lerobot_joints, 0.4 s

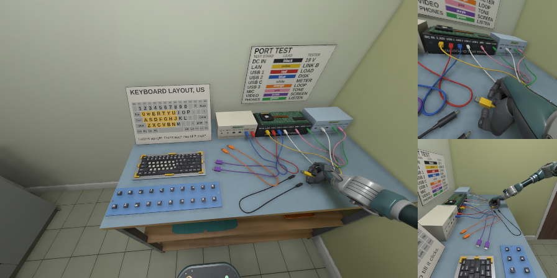R joints 99 101 -132 105 -150 19 -87, 436 -486 -1, 32 28 -91, 79 -61 9, 13, tips 18 27 107, 17 67 108, 6 44 74, -10 40 66, -21 38 59. Torso joints 670. Base. Head -4 45. Camera 132 -11 574, 70 -5 -71, -7 -100 0
{"j1.pos": 99.2, "j2.pos": 101.3, "j3.pos": -131.7, "j4.pos": 105.3, "j5.pos": -149.9, "j6.pos": 19.2, "j7.pos": -86.6, "grip.pos": 14, "thumb_x.pos": 17.9, "thumb_y.pos": 27.2, "thumb_z.pos": 106.8, "index_x.pos": 17.5, "index_y.pos": 67.2, "index_z.pos": 107.7, "middle_x.pos": 6.3, "middle_y.pos": 43.6, "middle_z.pos": 74.1, "ring_x.pos": -9.8, "ring_y.pos": 40.5, "ring_z.pos": 65.6, "little_x.pos": -21.3, "little_y.pos": 38.5, "little_z.pos": 59.2, "t1.pos": 670.1, "forward.pos": 0.0, "left.pos": 0.0, "turn_left.pos": 0.0, "pan.pos": -4.0, "tilt.pos": 45.0}

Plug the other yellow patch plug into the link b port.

{"j1.pos": 99.3, "j2.pos": 101.5, "j3.pos": -131.9, "j4.pos": 105.1, "j5.pos": -150.2, "j6.pos": 19.1, "j7.pos": -86.5, "grip.pos": 7, "thumb_x.pos": 16.9, "thumb_y.pos": 31.1, "thumb_z.pos": 106.9, "index_x.pos": 17.5, "index_y.pos": 62.2, "index_z.pos": 107.7, "middle_x.pos": 6.3, "middle_y.pos": 43.4, "middle_z.pos": 74.1, "ring_x.pos": -9.9, "ring_y.pos": 40.5, "ring_z.pos": 65.3, "little_x.pos": -20.8, "little_y.pos": 38.6, "little_z.pos": 58.6, "t1.pos": 670.1, "forward.pos": 0.0, "left.pos": 0.1, "turn_left.pos": 0.0, "pan.pos": -4.0, "tilt.pos": 45.0}
